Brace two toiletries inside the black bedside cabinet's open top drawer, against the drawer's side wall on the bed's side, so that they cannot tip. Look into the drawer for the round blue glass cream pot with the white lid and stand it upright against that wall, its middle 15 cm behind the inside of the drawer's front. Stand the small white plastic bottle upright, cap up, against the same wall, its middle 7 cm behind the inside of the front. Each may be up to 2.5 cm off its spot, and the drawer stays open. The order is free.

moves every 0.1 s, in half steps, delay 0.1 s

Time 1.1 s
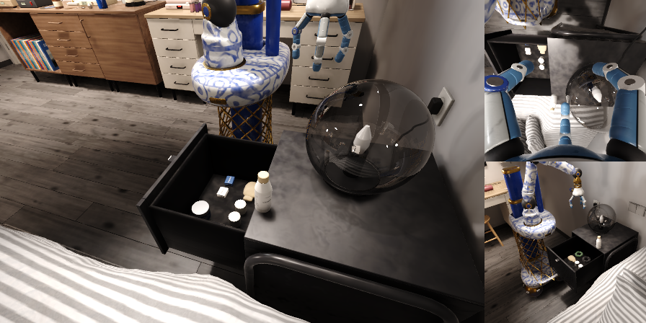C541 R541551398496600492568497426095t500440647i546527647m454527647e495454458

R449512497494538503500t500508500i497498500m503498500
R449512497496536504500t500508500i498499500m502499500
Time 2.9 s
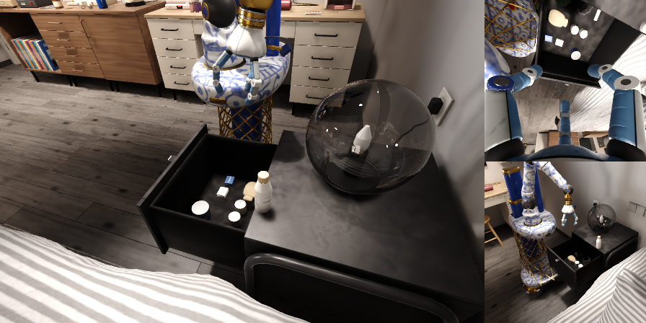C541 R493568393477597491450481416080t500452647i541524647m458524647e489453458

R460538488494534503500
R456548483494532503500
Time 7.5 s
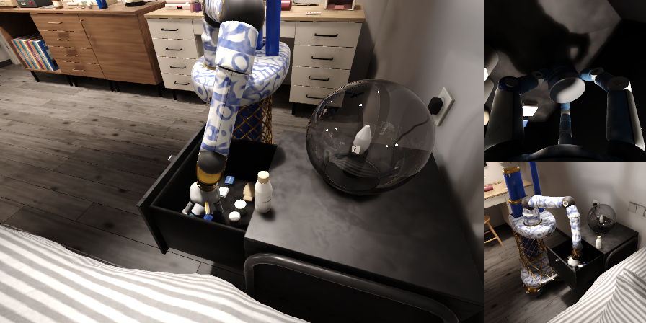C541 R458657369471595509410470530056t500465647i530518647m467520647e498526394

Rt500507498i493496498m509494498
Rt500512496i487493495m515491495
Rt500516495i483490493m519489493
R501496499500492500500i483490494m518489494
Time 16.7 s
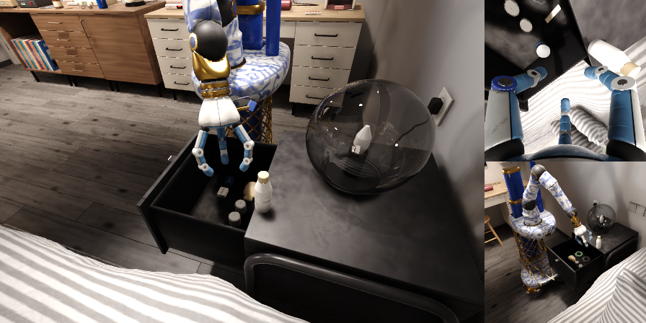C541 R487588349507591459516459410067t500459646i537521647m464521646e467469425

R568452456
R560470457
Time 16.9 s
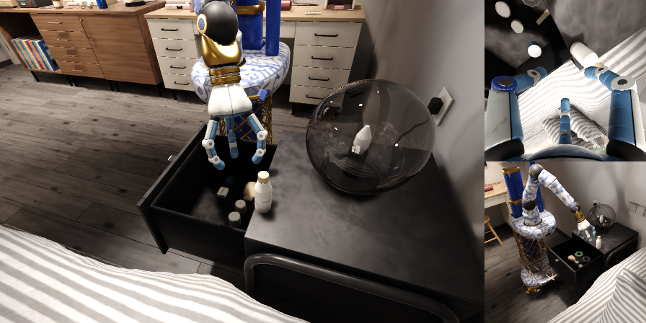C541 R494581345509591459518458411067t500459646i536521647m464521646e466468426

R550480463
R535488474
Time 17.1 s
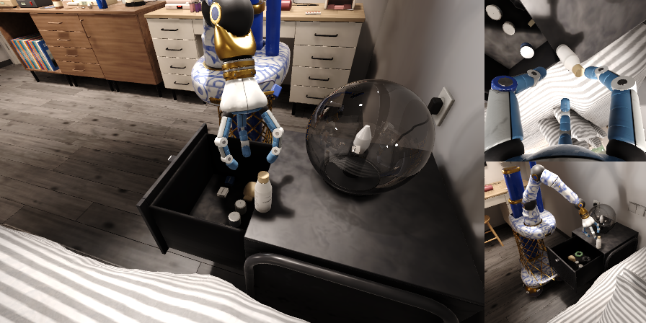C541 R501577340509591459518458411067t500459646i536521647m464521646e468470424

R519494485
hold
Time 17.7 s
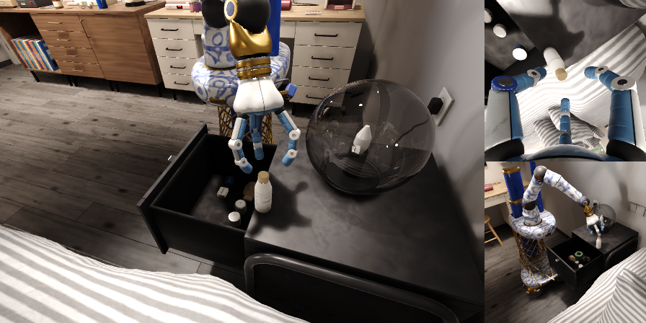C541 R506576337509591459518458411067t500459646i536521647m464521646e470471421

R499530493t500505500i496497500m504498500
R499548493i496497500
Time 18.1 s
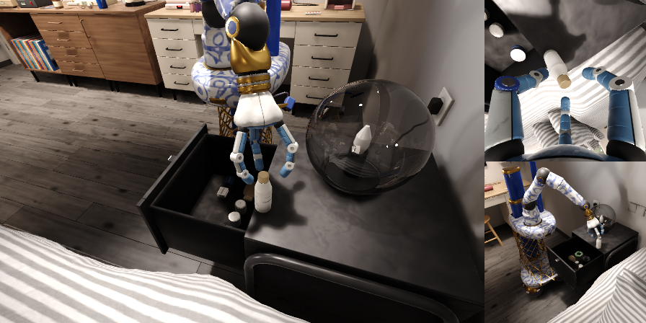C541 R506583335509591459519458411060t500463646i533519647m467519646e472474418

R496550496t500501500i498499500m502499500
R497538497t500504499i494497499m505497499
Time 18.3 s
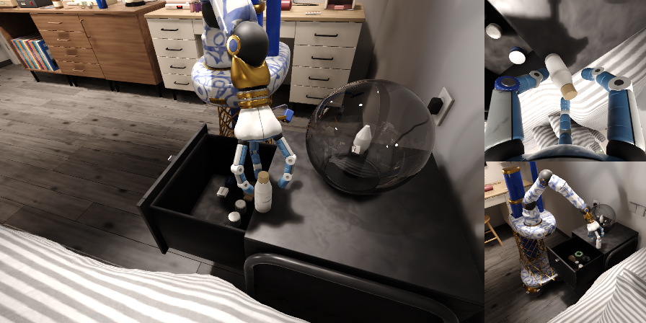C541 R506590334509591459519458411055t500464646i531518646m469518646e473477415

R500530497t500499500i501500500m499501500
R500518500
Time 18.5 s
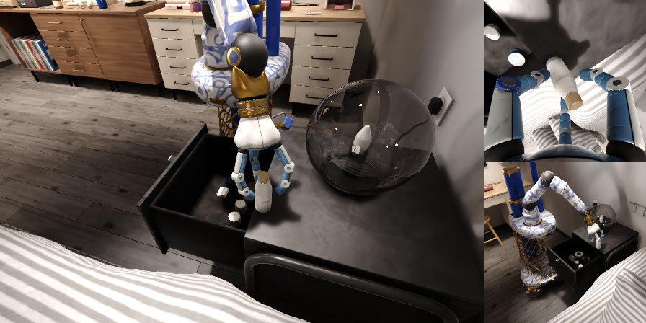C541 R506594334509591459519458411052t500465646i529517646m471517646e475479413

Rt500499501m498501501
hold
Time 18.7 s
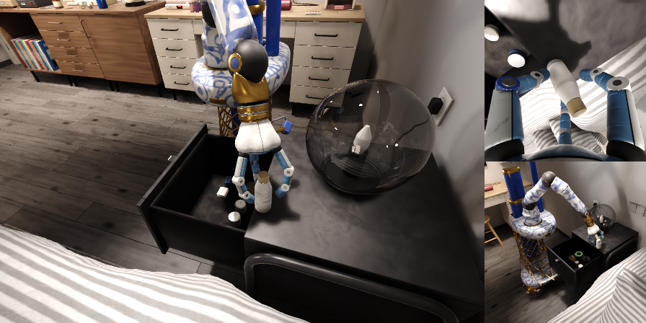C541 R506595334509591459519458411054t500464646i530517646m470518646e476480412

hold
Rt500502500i498499500m502499500
Rt500505500i496498500m505497500
Rt500505500
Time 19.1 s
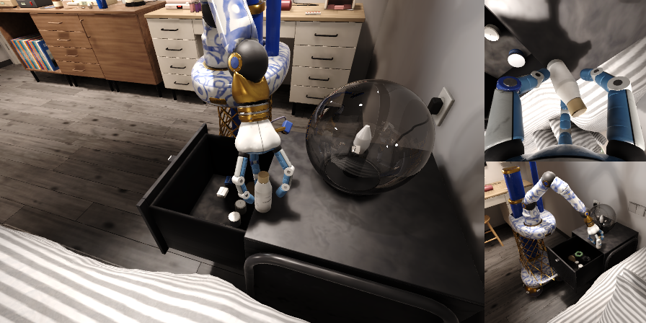C541 R506595334509591459519458411055t500465647i530517646m469518647e476480412

Rt500505500i496498500m504497500
Rt500505500i496498500m505497500
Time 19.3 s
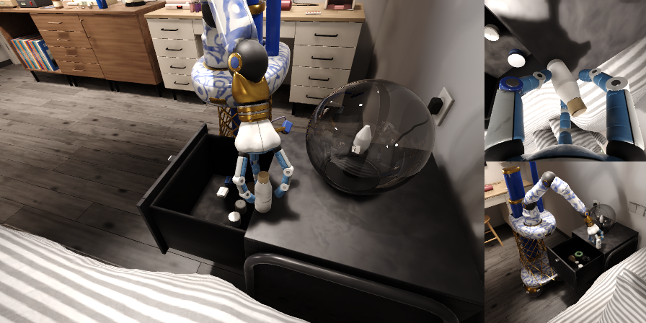C541 R506595334509591459519458411048t500468647i528516646m472516647e476480412

Rt500505500
Rt500505500i496498500m505498500
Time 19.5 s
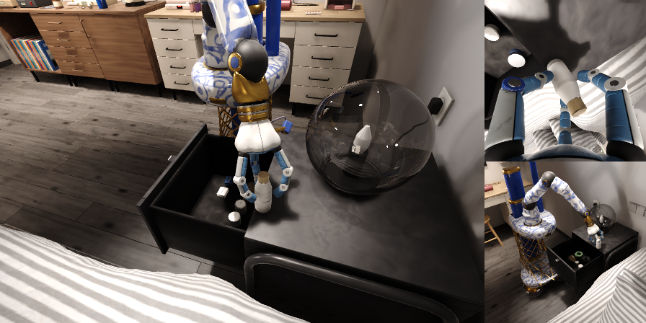C541 R506595334509591459519458411043t500471647i526515646m474515647e476480412

Rt500505500i496498500m505498500
Rt500505500m505497500
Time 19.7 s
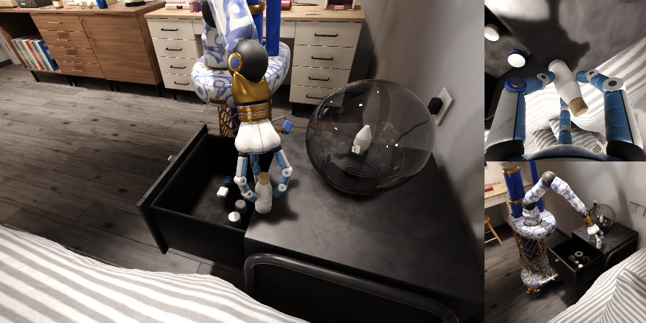C541 R506595334509591459519458411037t500474647i524514646m477513647e476480412

Rt500502499i499499499m502498499
Rt500505498i494496498m507495497
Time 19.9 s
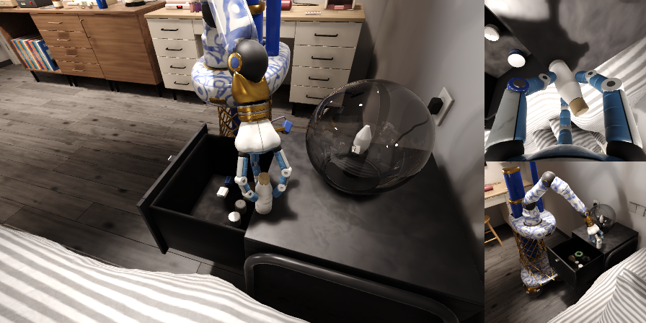C541 R506595334509591459519458411035t500476647i523513647m478513647e476480412

Rt500508496i489493495m511493494
R497500500500502500500t500510496i487493495m513492494
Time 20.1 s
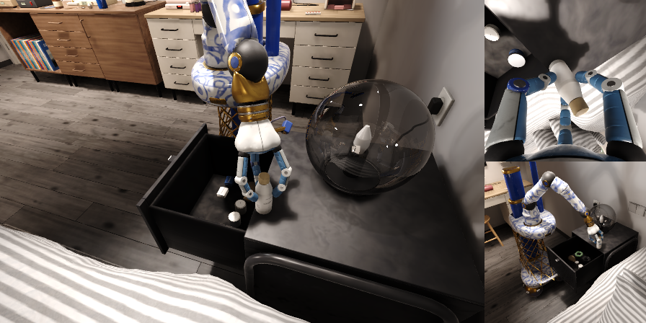C541 R506595334509591459519458411034t500476647i523513646m479513647e476480412

R485498498500508500500i488494495m512493494
R467494500500516500500
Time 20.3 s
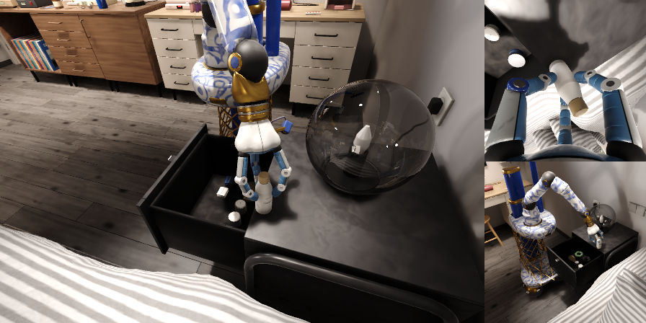C541 R505595334509591459519458411032t500476646i522512646m479512646e476480412

R449492508500524500500
R432490518500532500500
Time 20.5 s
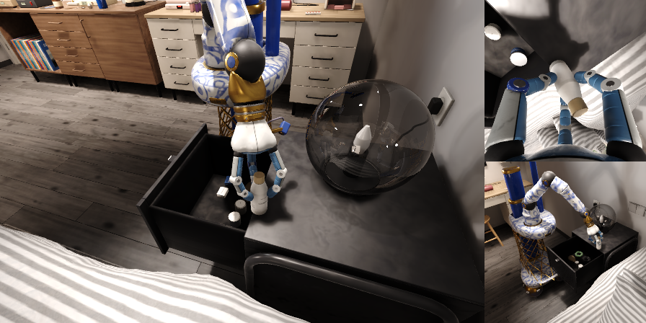C541 R502595334506591458514458410032t500476646i522512646m480512646e476479413

R426486528500536500500e508472527
R427490538500536500500e514472528
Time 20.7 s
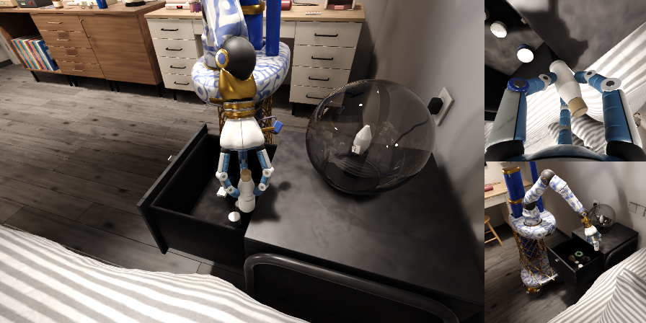C541 R495594335502591458503458410032t500476646i522512646m480512646e477477415

R430512541501536501500e527484516
R434536537501532501500e540504497
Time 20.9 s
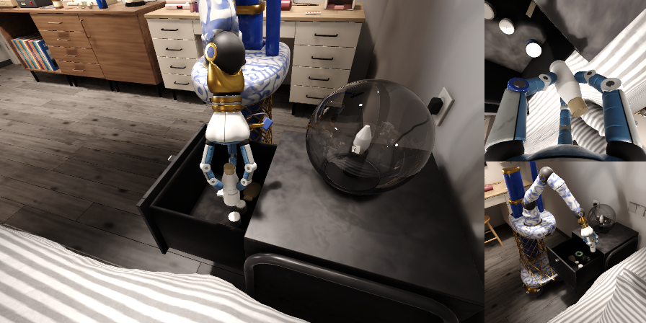C541 R486592340496590458490457410032t500476646i522512646m480512646e478473418

R440564529501522501500e548526476
R448584523
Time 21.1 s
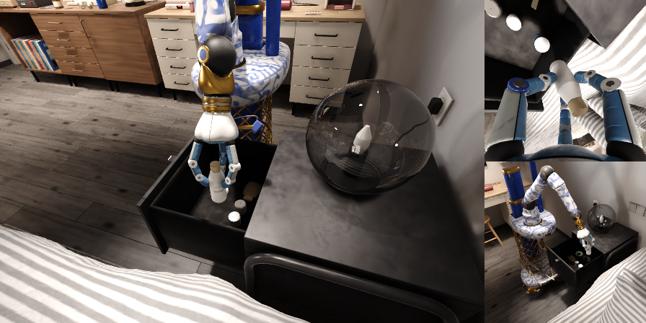C541 R479596344491591459479458412032t500476646i522512646m480512646e482474418

R457596515499502501500
R463598509499502501500e567586446
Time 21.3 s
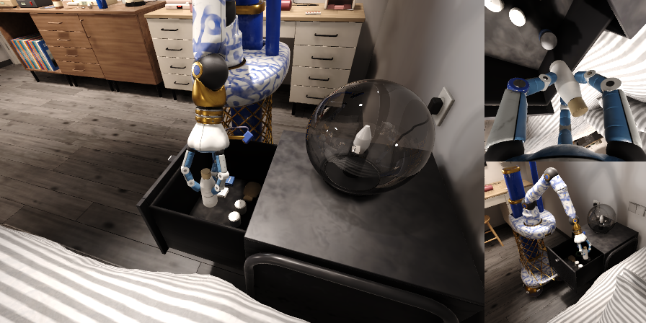C541 R473605346489591459476458412032t500476646i522512646m480512646e487479413

R466598507e554594449
R468598507500502500500e539596454
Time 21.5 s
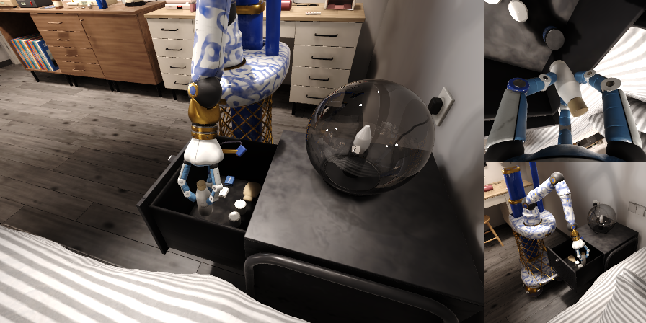C541 R469616347489591459475458413032t500476646i522512646m480512646e493488407

R474586504e525588462
R476572503499502501500e514574471
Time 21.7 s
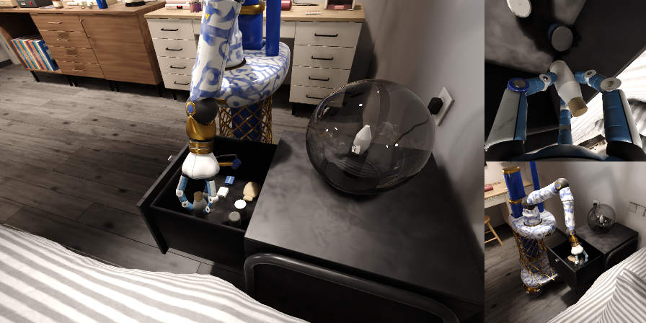C541 R465627348489591459475458413032t500476646i522512646m480512646e497498402

R477562499499502501500i488496495m511494495e503566476
R480556496499504501500e498560480
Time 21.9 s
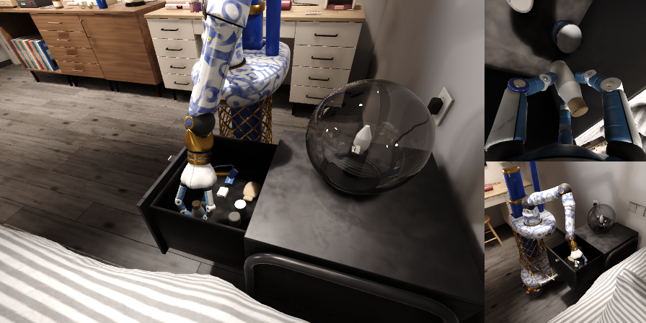C541 R463635348488591459474458413032t500476646i522512646m480512646e498506399

R480554496500504500500e495556483
R479550495500504500500
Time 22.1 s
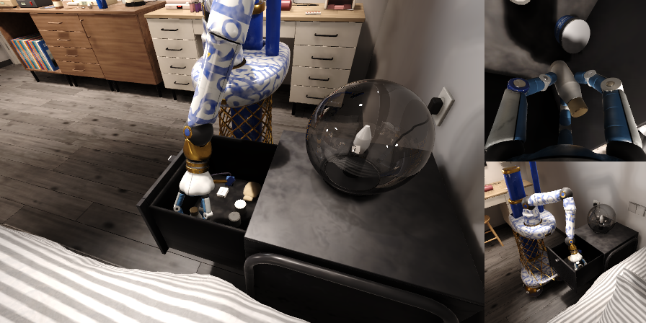C541 R460641347487590459473457414032t500477646i522512646m479512646e498512397

R482542495
R487532498500502500500
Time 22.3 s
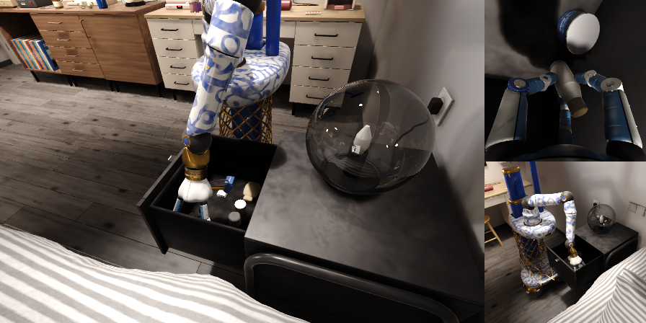C541 R458647347487591460472458414032t500477646i521512646m479512646e497518395

R493516498
R497504500
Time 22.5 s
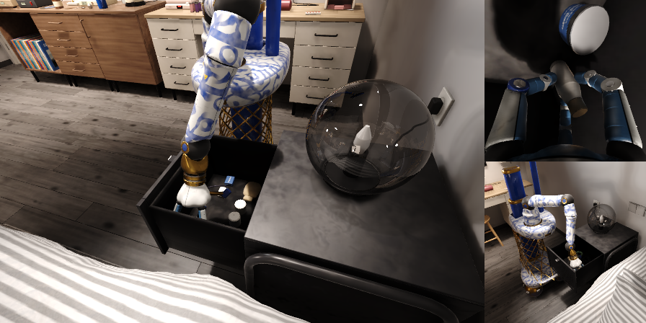C541 R457650347487591460471458414032t500477646i521512646m479512646e496522394

hold
hold
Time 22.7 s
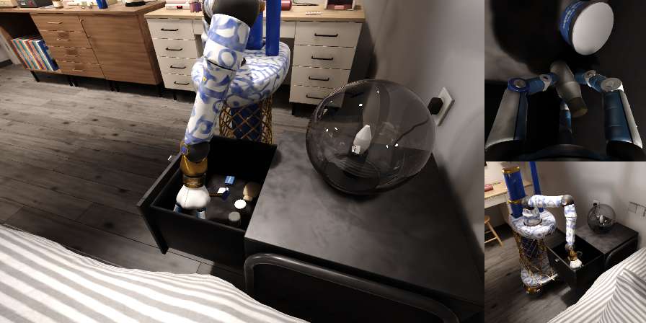C541 R456651346487591460471458414032t500477646i521512646m479512646e495522394

hold
R499500496
R498500491
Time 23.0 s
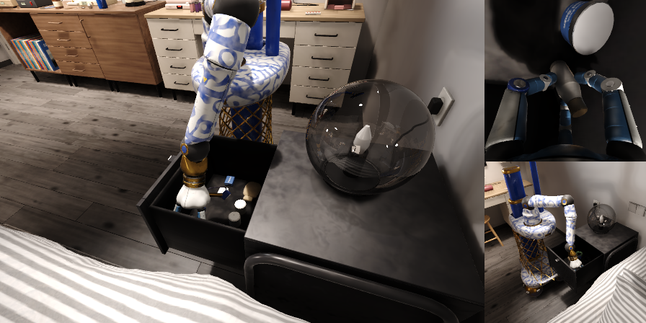C541 R456651346487591460471458414032t500477646i521512646m479512646e495522394

R496498490
R496498490
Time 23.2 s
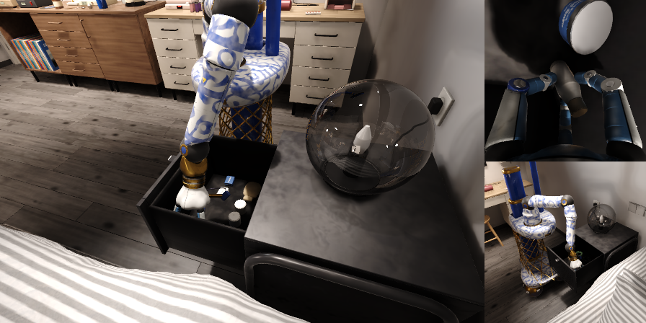C541 R456651346487591460471458414032t500477646i521512646m479512646e495522394

R498498489
R501500501
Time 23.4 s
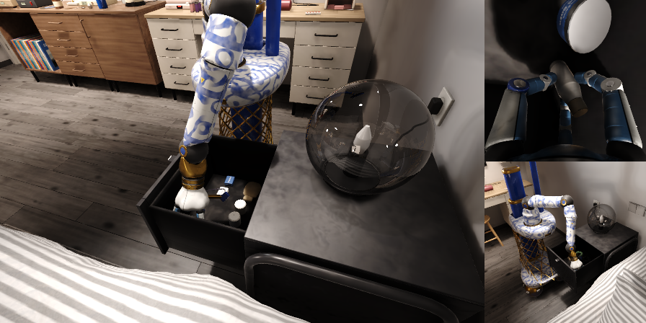C541 R455651345487591460471458414032t500477646i522511646m479512646e493522394

Ri488498496
hold
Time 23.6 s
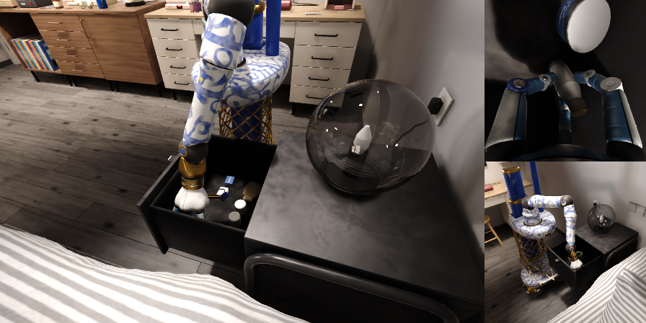C541 R456651345487591460471458414032t500476646i521511645m479511646e493522394

hold
R500498500
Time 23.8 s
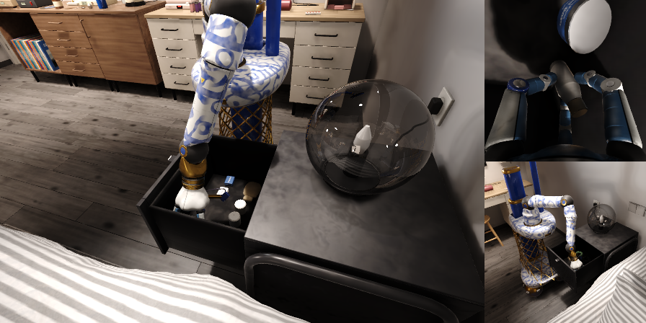C541 R456651345487591460471458414032t500477646i521512646m479512646e494522394

hold
R500500500
R500508500
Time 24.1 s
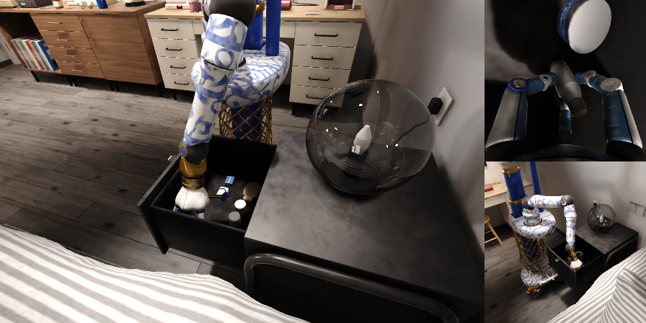C541 R456651345487591460471458414032t500477646i521512646m479512646e494522394

R499510499
R499506499
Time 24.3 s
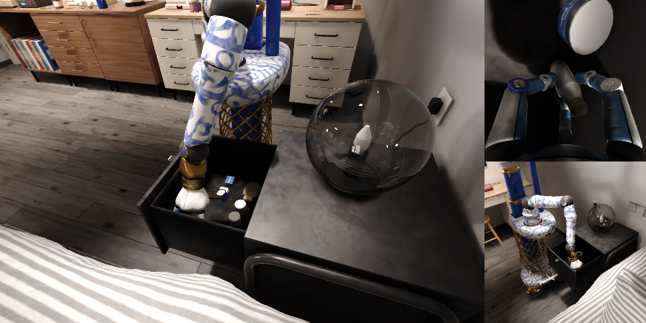C541 R456652345487591460471458414032t500477646i521512646m479512646e494523394

hold
hold
R500500500
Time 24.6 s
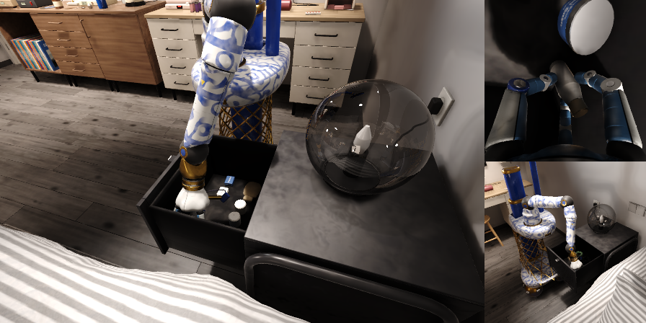C541 R456652345487591460471458414032t500477646i521512646m479512646e494523393

hold
hold
hold
R500500500
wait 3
Rt500507497i490497496m510495496
R500502500t500503499i496499499m504498499
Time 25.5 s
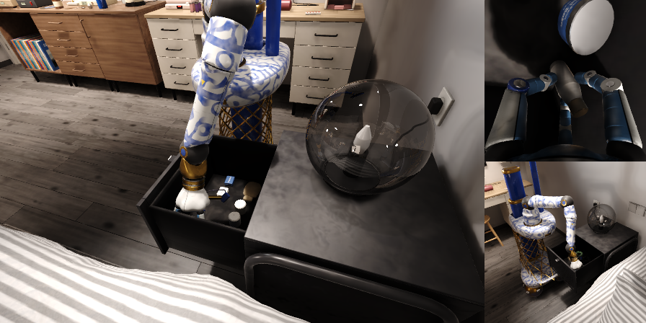C541 R456652345487591460471458414032t500477646i521513646m479512646e494523393

Rt500499500i501500500m499500500
R500504500i501500500m499500500
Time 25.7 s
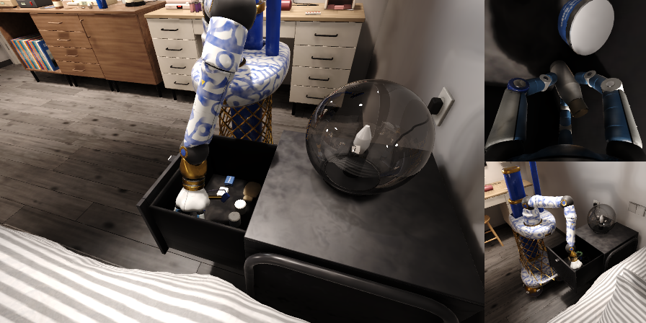C541 R456652345487591460471458414033t500477646i521513646m478513647e494523393

Rt500498500i502501500m499500500
Rt500497500m499501500
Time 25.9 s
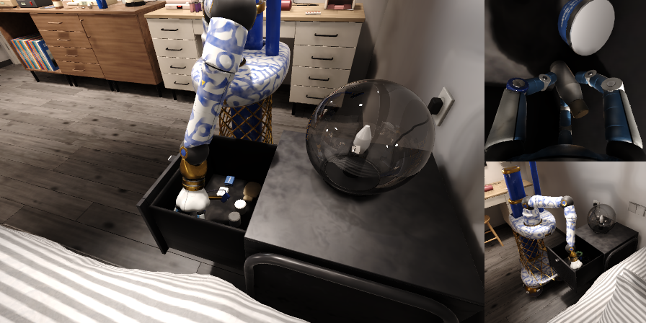C541 R456653345487591460471458414035t500476646i523513646m477513647e494524393

Ri502502500m499501500
hold
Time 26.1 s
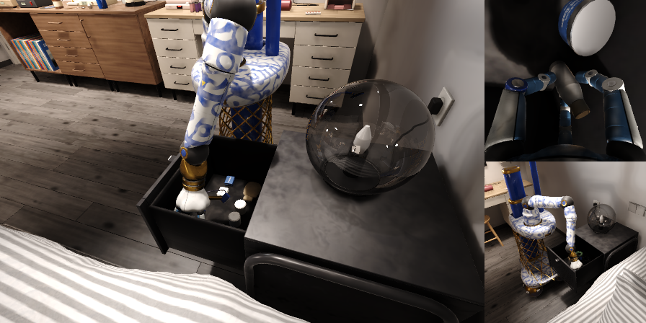C541 R456653345487591460471458414037t500474646i523513646m477514647e494524393

hold
Ri502502500
hold
R500498500
Ri502503500
R500486503
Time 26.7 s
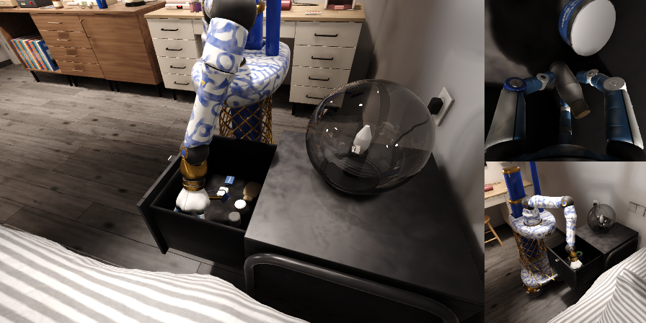C541 R456653345487591460471458414039t500473646i525514645m476514647e494524393

R501474504i501503501
R503462506
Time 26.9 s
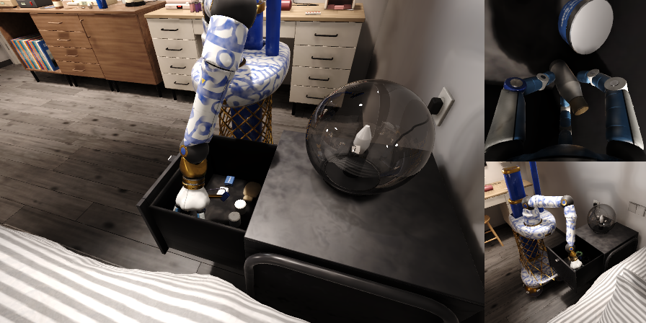C541 R456651345487591460471458414040t500473646i525515645m476514647e494523394

R504452507i499500500
R506436513t500499500i498498500m499500500
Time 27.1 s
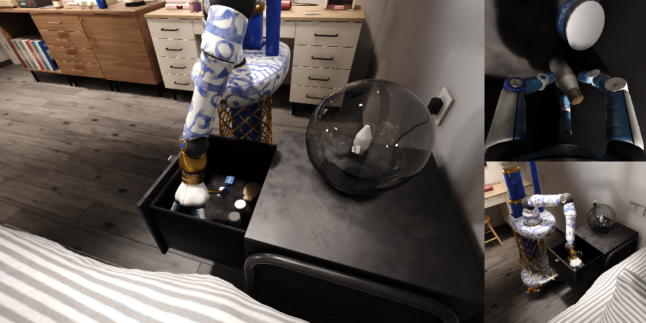C541 R456646346487590460471457414041t500473646i526517646m476514647e494519394

R509420519t500498500i499498500
R513408521e507412534
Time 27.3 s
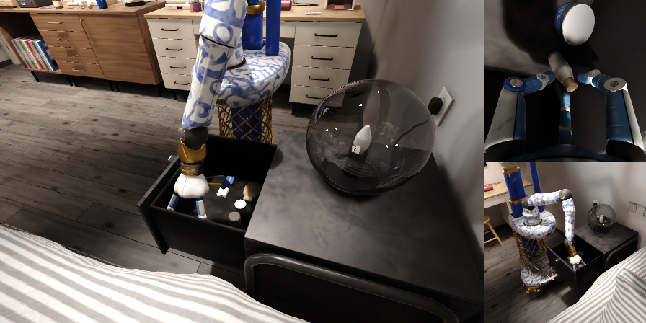C541 R457639348487590460471457414040t500473646i525515646m476514647e494512396

R519404521e505406544
R521398524
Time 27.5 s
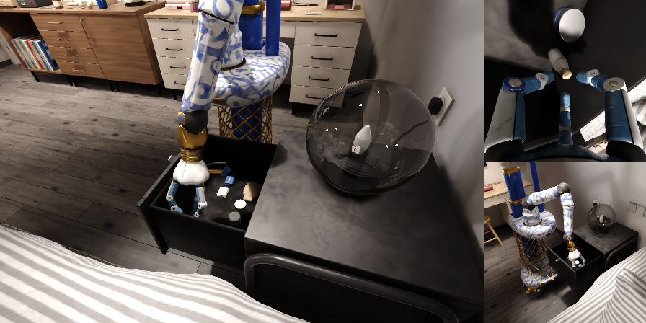C541 R458628350487590459471457414041t500471646i525515646m475514647e495502400

R524400524
R521408521
